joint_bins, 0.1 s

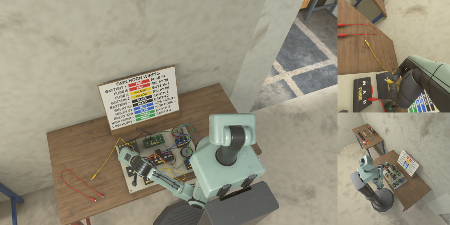R joints -53 -6 133 -28 -86 -7, 415 261 149, 36 -28 -89, 74 67 8, 0, tips 23 42 129, 25 65 131, 8 54 76, -14 51 67. Torso joints 690. Base. Camera -249 327 1574, 51 -22 -83, -35 -93 3

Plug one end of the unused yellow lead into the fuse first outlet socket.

119 131 117 106 120 143 1 128 128 128 128 128 128 128 128 128 128 128 128 128 128 128 128
